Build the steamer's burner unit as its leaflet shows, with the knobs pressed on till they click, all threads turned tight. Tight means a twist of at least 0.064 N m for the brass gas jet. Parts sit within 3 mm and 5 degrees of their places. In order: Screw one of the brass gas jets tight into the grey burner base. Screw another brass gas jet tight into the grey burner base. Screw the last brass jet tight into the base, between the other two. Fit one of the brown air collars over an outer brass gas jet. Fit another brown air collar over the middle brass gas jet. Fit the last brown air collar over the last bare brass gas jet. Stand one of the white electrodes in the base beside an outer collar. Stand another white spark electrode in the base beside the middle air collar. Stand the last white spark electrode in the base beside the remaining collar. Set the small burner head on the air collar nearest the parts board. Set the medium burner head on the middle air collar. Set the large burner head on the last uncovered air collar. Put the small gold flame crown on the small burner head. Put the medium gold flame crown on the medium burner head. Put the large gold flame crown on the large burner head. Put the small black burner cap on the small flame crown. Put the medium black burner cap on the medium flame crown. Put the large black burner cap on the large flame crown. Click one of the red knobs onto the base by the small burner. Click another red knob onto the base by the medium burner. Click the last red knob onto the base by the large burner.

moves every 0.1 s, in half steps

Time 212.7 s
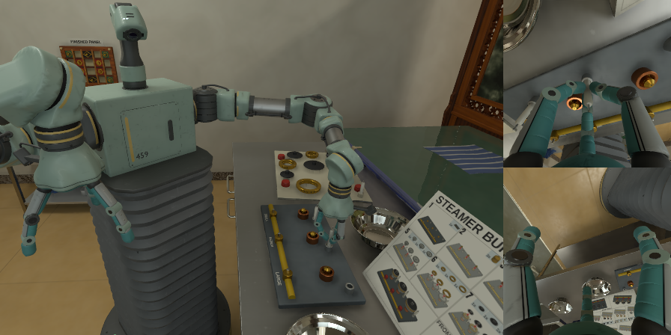C527 R433579352500600500572500569142t500418647i571541647m429541647e370545331 L562641422500600500520500402007t500513646i510495646m490495646e555565491

L496522502
L498512501
hold
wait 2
Lt500497499i495503498m505503498
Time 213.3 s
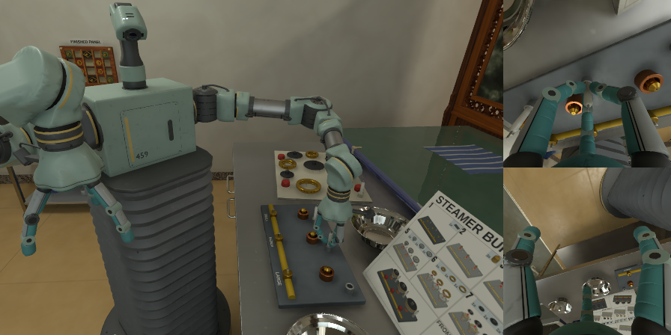C527 R432579352500600500572500569142t500418647i571541647m429541647e370545331 L562643422500600500520500402007t500513646i510495646m490495646e555567490

Lt500499500i499500500m501500500
Lt500502500i501499500m499499500
Lt500503500i502499500m498499500
Lt500504499i503498499m497498499
Lt500505500i506497500m494497500
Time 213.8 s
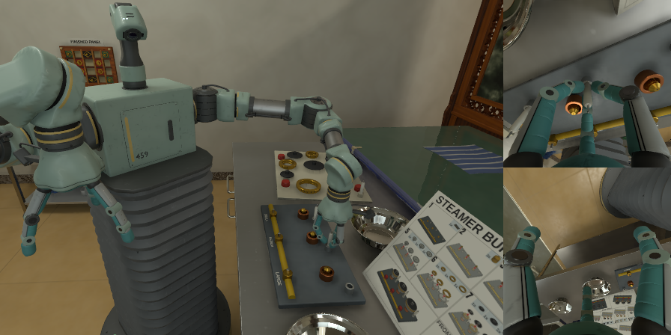C527 R432579352500600500572500569142t500418647i571541647m429541647e370545331 L562643422500600500520500402012t500516646i512493646m488493646e555567490

Li505497500
Lt500502501
L499484503t500501501m498499501
L499460503
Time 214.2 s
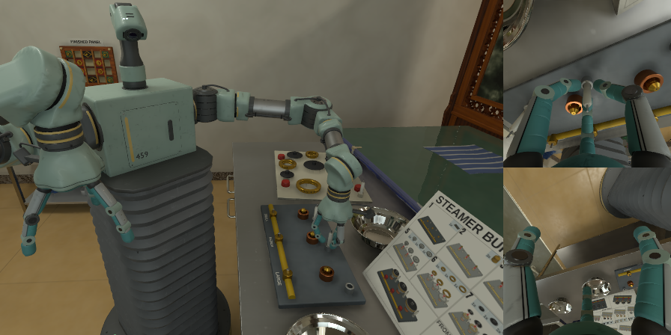C527 R432579352500600500572500569142t500418647i571541647m429541647e370545331 L562642422500600500520500402023t500520647i517491646m483491647e555567490

L498430501
L498404501
L506388513
L518380534
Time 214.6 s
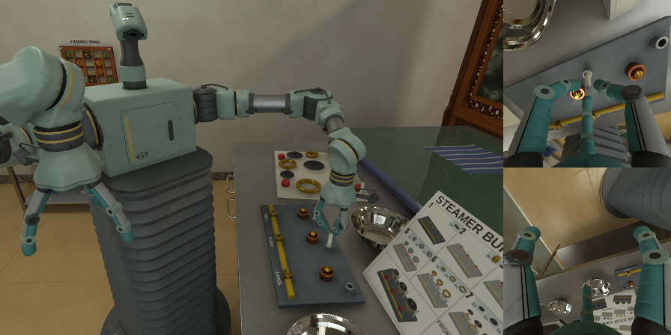C527 R432579352500600500572500569142t500418647i571541647m429541647e370545331 L562629422500600500520500402023t500520647i517491646m483490647e555560492

L537396564
L558432599
L574470624
L585498639
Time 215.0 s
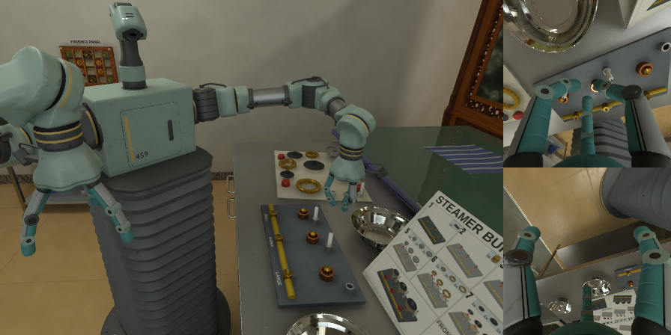C527 R432579352500600501572500569142t500418647i571541647m429541647e370545331 L570618434500600500520500402023t500520647i517491646m483490647e554554503

L587512643
L588520644
L587520643
L585522643
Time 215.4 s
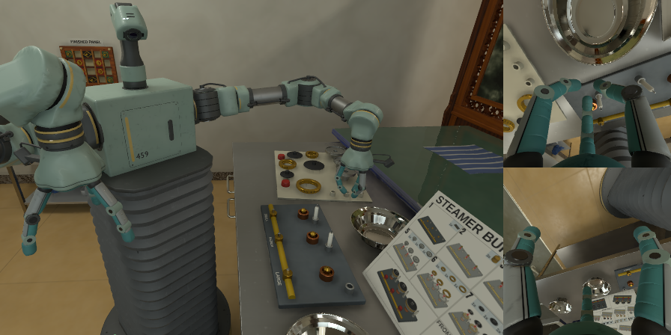C527 R433579353500600500572500569142t500418647i571541647m429541647e370545331 L586621459500600499520500402023t500520647i517491646m483490647e551556519

L585520643
L586522645
L584520642
L583520638
